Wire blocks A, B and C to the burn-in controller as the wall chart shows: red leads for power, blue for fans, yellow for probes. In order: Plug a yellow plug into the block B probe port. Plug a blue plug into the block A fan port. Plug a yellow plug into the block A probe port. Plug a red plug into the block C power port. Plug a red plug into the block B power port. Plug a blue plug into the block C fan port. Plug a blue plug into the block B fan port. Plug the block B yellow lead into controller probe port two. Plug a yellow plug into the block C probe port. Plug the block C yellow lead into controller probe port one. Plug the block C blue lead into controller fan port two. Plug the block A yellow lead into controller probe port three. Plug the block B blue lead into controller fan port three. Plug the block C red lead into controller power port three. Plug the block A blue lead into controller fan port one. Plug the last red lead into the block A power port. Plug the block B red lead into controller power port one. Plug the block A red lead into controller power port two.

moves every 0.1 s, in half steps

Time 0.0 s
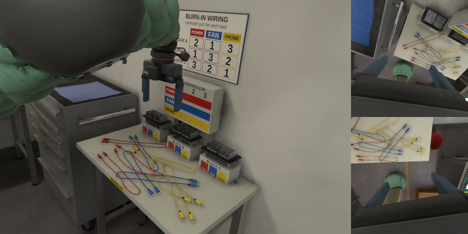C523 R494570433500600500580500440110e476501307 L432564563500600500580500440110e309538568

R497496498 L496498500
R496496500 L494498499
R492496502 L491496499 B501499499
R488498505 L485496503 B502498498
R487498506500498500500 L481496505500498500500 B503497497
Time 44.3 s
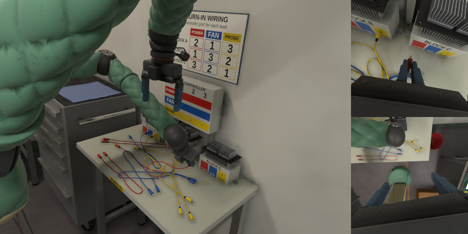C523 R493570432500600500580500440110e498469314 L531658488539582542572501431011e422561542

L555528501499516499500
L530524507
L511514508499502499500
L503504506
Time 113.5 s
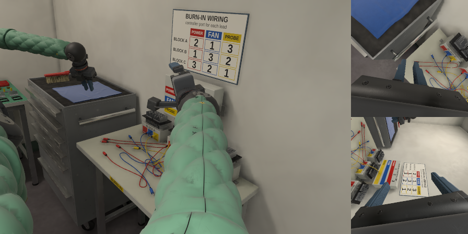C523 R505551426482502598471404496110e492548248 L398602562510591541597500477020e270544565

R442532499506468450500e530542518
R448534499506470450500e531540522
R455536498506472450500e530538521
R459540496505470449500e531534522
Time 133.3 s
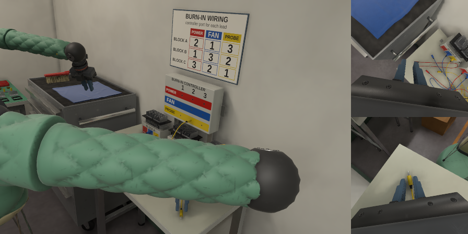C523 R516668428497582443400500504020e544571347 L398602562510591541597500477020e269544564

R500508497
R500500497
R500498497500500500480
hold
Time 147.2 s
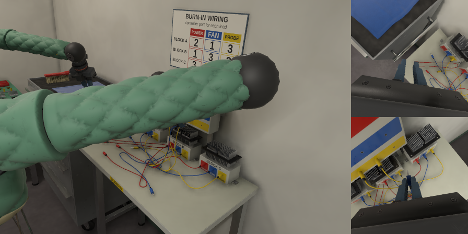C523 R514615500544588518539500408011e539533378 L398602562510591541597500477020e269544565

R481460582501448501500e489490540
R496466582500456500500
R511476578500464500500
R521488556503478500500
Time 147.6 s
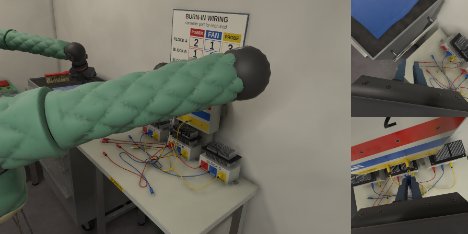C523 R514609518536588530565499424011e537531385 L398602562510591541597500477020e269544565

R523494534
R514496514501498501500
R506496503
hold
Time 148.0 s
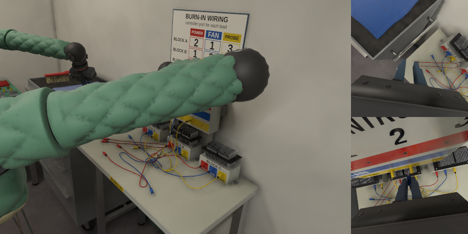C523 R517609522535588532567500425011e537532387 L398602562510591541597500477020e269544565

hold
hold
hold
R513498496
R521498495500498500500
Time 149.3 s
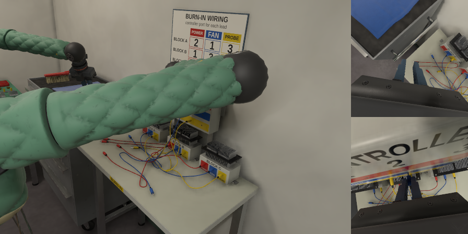C523 R524609525535588531567500426011e537533388 L398602562510591541597500477020e269544565

R516498512
R520500514
R517500511
R513498507503500497500e496502516
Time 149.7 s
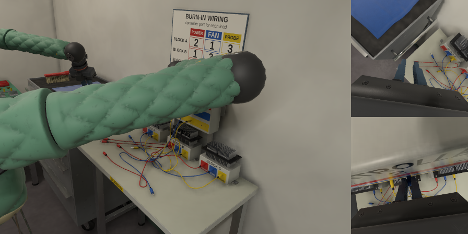C523 R525609526534589530567500426011e537534389 L398602562510591541597500477020e269544565

hold
hold
R507498504
R503498500
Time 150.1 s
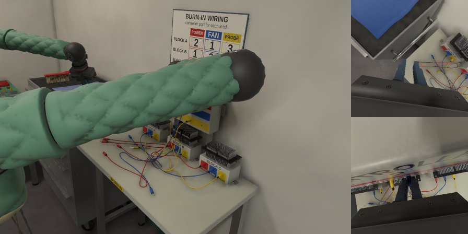C523 R525609526534589530567499426011e536533389 L398602562510591541597500477020e270544565

R500498497
R499498496
hold
hold
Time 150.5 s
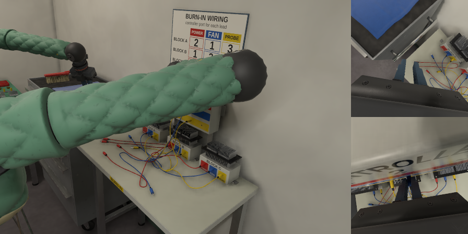C523 R525609526535588531567500426011e536533389 L398602562510591541597500477020e269544565

R500498497500500500510
R500498497500500500509
hold
R500498497
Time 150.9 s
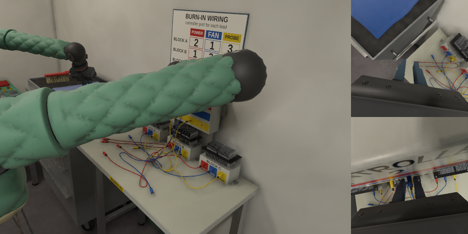C523 R525609526535588531567499426021e536533389 L398602562510591541597500477020e269544565

hold
hold
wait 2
R493476490 L520502491500492500500
R484454482 L541508484500484500500
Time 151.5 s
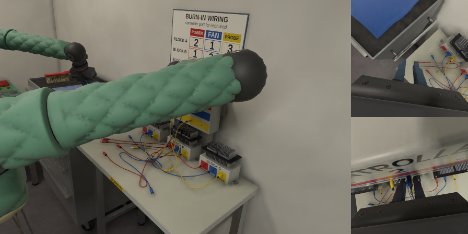C523 R524607526535588531567499426020e536532388 L399603562509591541598500479020e272543565

R475438462 L559518479499470501500
R469440440500504500500 L568526476497458500500e632450536
R473452416500508500500 L567532474496450499500e640456530
R483470397500512503500 L562534474496448499500
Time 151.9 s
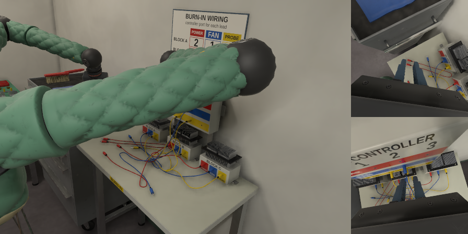C523 R519596514536588530565499424020e537526378 L413608558497592540600500507020e296533572

R494484388500516503500e509492425 L558536475494448500500
R501492387499518501500e509496422 L556536477496450499500
R507496387499518501500e507504418 L555538478496448499500
R511500388497516503500e506510416 L555538478496448496500
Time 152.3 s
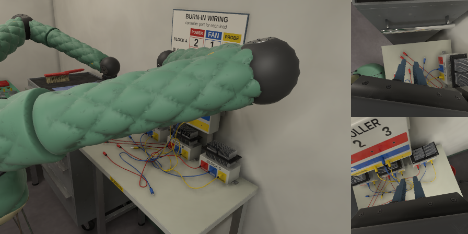C523 R519594491538589526556500417020e539524359 L425617553483593533590501544020e319531575

R514504385497518503500e504516412 L556540477496448496500
R515504387499518501500e502518412 L553540477497450497500
R518506387499518501500e499522409 L553544477497450497500
R520506388499518501500e494524408 L553544477497448494500
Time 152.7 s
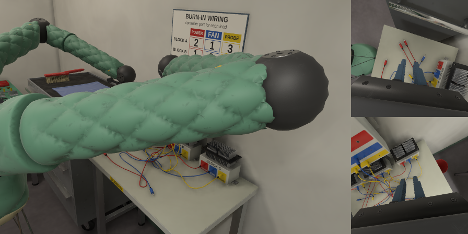C523 R523595467540589520545500411020e538526337 L437626549474594522566501575020e338535576

R520508388499520501500e492528408 L552546478497448494500
R521508389499520501500e487530407 L551548479497450494500
R521508392499518501500 L551550479499450496500
R521510392499518501500 L549556481499450496500
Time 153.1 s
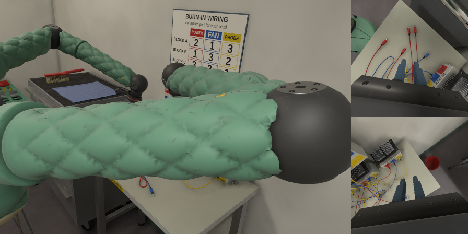C523 R528598443542590514532500405020e535533314 L449638544471595510533500595020e351542576

R521510395499518501500 L549560481500450494500
R523512394499520501500e470538410 L548566482500450494500
R520510405499518501500 L541566484500460494500
R519508418499516501500 L531564488500468494500e544540492
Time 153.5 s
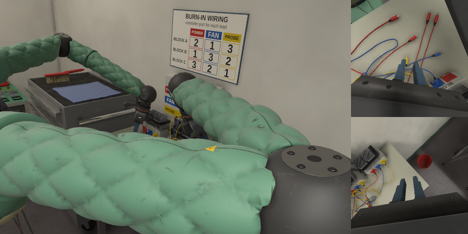C523 R533601421542590509519501402020e528542292 L459651540472596499498500600020e362551575

R513506438499512501500 L517552494500480497500e534536494
R506502459 L507534498500492497500e524528495
R501498479499504499500 L500520500500496497500
hold
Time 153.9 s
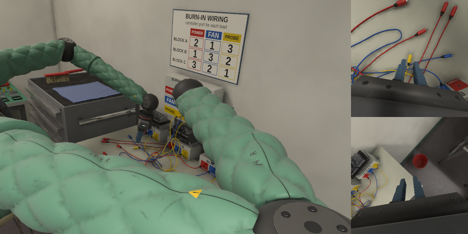C523 R535602412542591506513500401020e523547283 L462660539474596497489500599020e365555574

L497498500
hold
hold
hold
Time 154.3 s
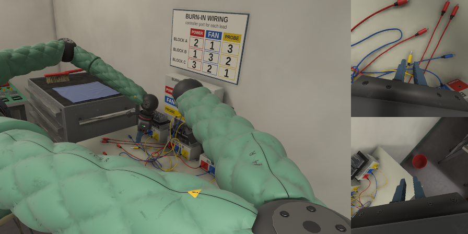C523 R535602411542591505512500401020e523547283 L462661539474597497488500599020e365555574

hold
hold
R494496503 L496498501
R494496506 L494498503
L494498503
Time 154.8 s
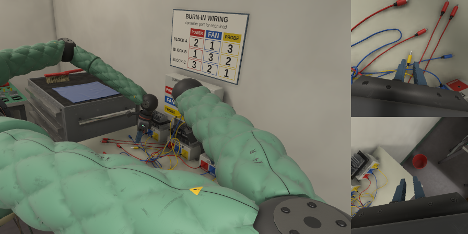C523 R535602412542591505512500401020e524546283 L462661539474597497488500599020e365555574

R496496501
hold
hold
L493512499
L489528500501502499500
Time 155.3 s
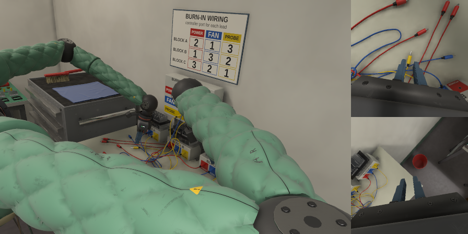C523 R535602412542591505512500401020e524546283 L461663539474597497488500599020e365556574

L487536502
L492534500
L494528500
L496520499
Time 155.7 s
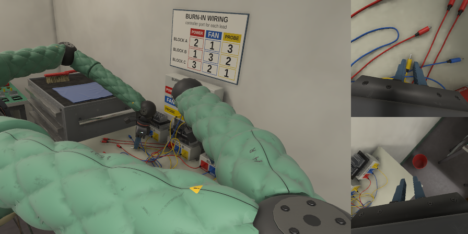C523 R535602412542591505512500401020e524546284 L460670540474597497489500599020e365560575

hold
hold
L497498500499500499480
L497498500
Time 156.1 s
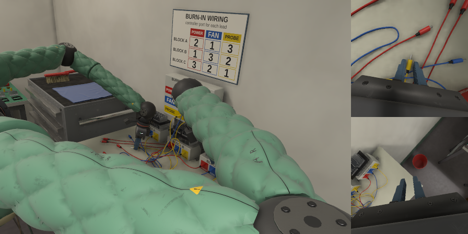C523 R535602412542591505512500401020e524546283 L460671539475597497489500599020e365561575

hold
hold
hold
hold
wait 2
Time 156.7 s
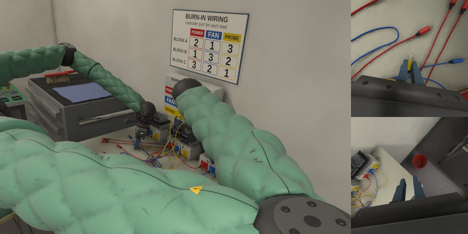C523 R535602412542591505512500401020e524546284 L460671539475597497489500599011e365561575

L499472499500502500500
L501444496500506500500
L508416489500516500500e514460494
L514400480500528500500e520450491
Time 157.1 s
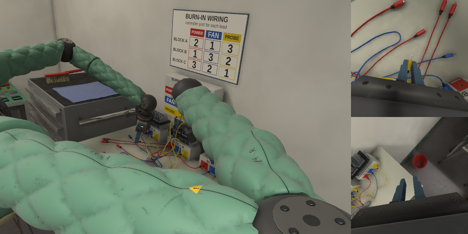C523 R535602412542591505512500401020e524546283 L461658538475597499498500600011e364556575

L522392474500538500500e530448487
L525400469500542500500e535452484
L531404468500546500500
L532406467500550500500
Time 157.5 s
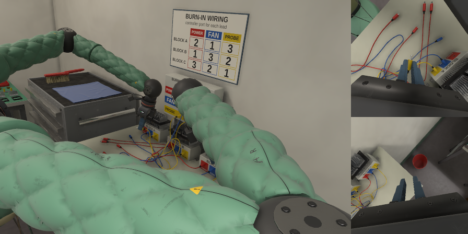C523 R535602412542591505512500401020e524546284 L468637531476597507530500595011e368543572

L532416467500550500500
L533420466500552500500
L535428464500554500500
L539434463500556500500e549466472
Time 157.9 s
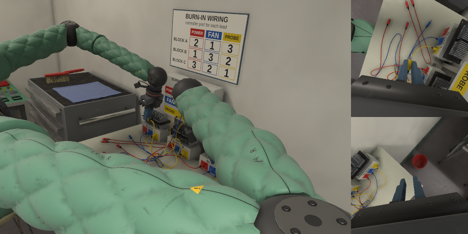C523 R535602412542591505512500401020e524546284 L476621524481597516565500576011e375535568

L540444464500556500500
L542448465500554500500
L542456465500556500500
L543462467501556499500
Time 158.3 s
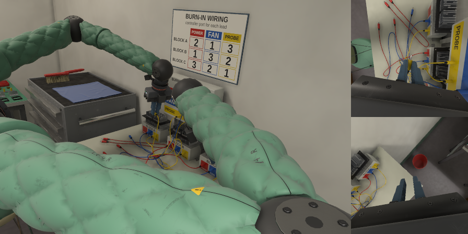C523 R535602412542591505512500401020e524546284 L486611516489597523590500543011e382529563

L543470467500556497500
L545478468499556499500
L548486468500556500500e545502477
L550492468500556500500e545504477
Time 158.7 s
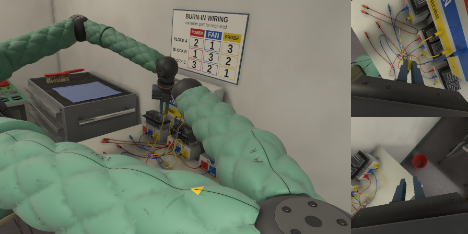C523 R535602412542591505512500401020e524546284 L496607509499597526600500502011e389527559

L553500468500556500500
L553508471499556499500
L558518475500558497500
L559524479500558497500
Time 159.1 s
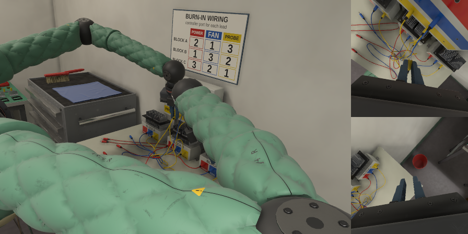C523 R535602412542591505512500401020e524546284 L509610503510597524592500461011e397530556

L563534484500554500500
L569540489500552500500
L571544502499544499500e549546478
L568538516500534497500
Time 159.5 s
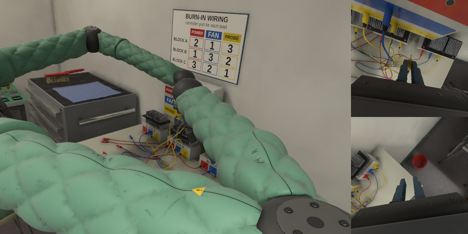C523 R535602412542591505512500401020e524546284 L524619502517597518572500431011e405538553

L554526522500522497500
L533512521500510497500
L514502514
L503498506
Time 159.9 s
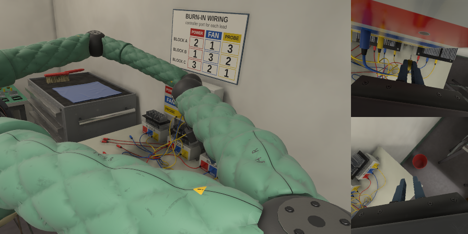C523 R535602412542591505512500401020e524546284 L532622506519597517567500426011e409542551

L499496501500500500500
hold
hold
L497498500
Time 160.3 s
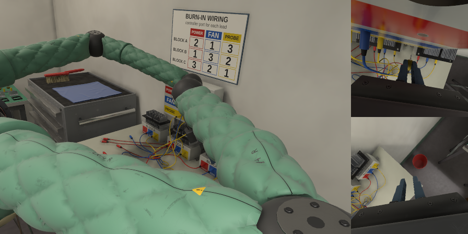C523 R535602412542591505512500401020e524546284 L532622506519597517567500426011e409542551

hold
hold
hold
hold
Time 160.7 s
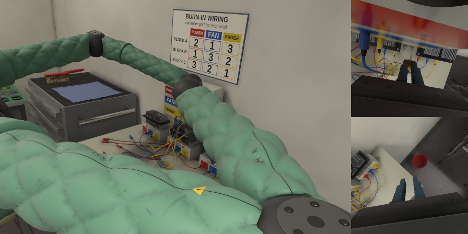C523 R535602412542591505512500401020e524546284 L532622506519597517567500426011e409542551

L499496510
L499496521500502500500
L503496523
L509496517
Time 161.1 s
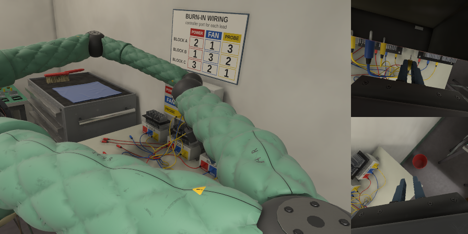C523 R535602412542591505512500401020e524546284 L533622510519597517566500425011e408543551

L511496511
L509498508
L507496510
L509496511
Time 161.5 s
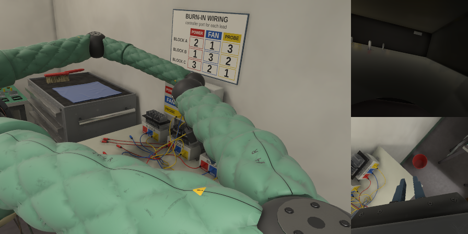C523 R535602412542591505512500401020e524546284 L535622512519597517566500425011e409543551

L509496511
L510496513
L514496517
L519496521
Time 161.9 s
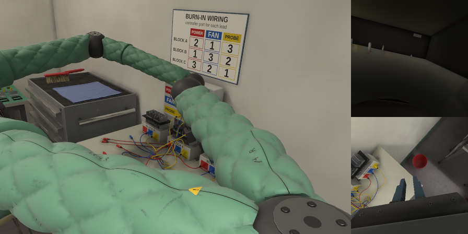C523 R534602412542591505512500401020e524546284 L536623512522596520567500426011e410544550

hold
L516494518
hold
hold
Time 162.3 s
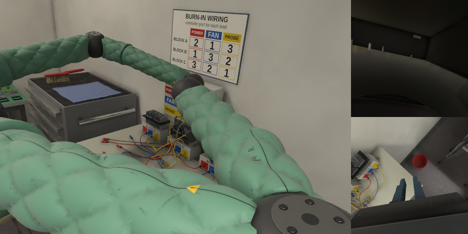C523 R535602412542591505512500401020e524546285 L536623513523595521567500426011e410544550

hold
L512494514
L506494508
L499494501
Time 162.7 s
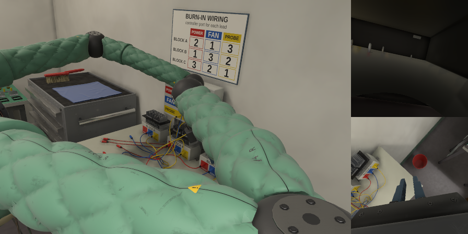C523 R535602412542591505512500401020e524546285 L536623513523595521567500426011e410543550

L494494497
L493494496
hold
hold
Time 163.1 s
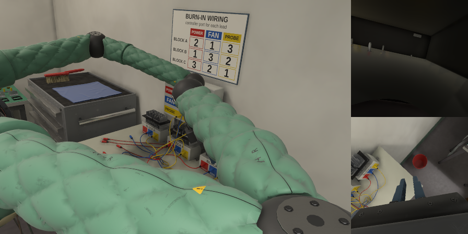C523 R535602412542591505512500401020e524546284 L536622512521596519567500426011e410543551

hold
L497496500
hold
hold
L499496501496500504508
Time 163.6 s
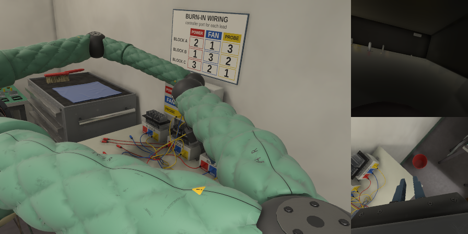C523 R535602412542591505512500401020e524546284 L536622512520596518567500426011e410543551

L499496501497500503500
L500496503503502497500
L501496504508502491500
L501496504513500484508
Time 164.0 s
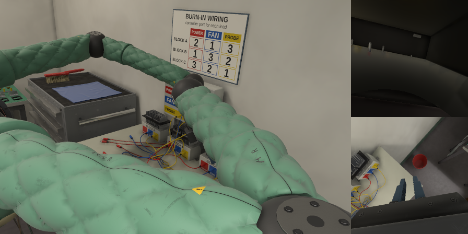C523 R535602412542591505512500401020e524546284 L536623512524595521566500425012e409543551

L499494501514500483500
L499494501514500483500
L499494501514500486500
L499494501508500491500
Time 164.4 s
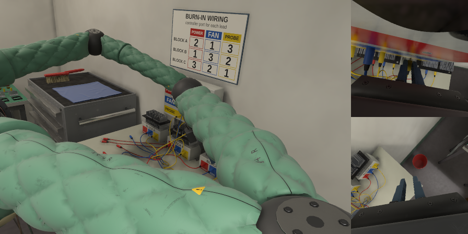C523 R535602412542591505512500401020e524546284 L536623513534589531566501425012e408541551

hold
hold
hold
hold
hold
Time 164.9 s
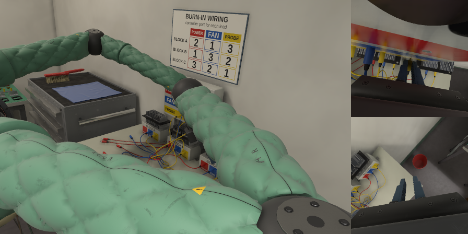C523 R535602412542591505512500401020e524546284 L536622513534589531567500425012e408540551

hold
L497494500500500497490
hold
hold
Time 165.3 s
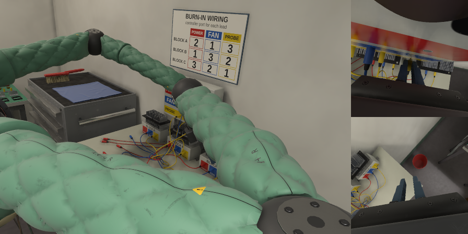C523 R535602412542591505512500401020e524546284 L536622513535589531567500425012e408540552

hold
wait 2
L497496500503496497500
L497496500504492496500e520500486
L500496503
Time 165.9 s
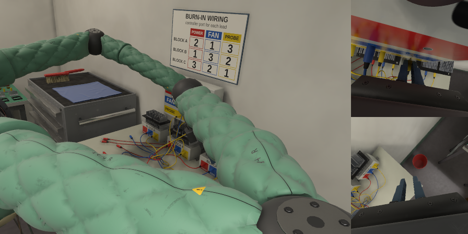C523 R535602412542591505512500401020e524546284 L536623513535588533569500427011e408539551

L503496506501496499500
L506496508
L507496510
L507496513
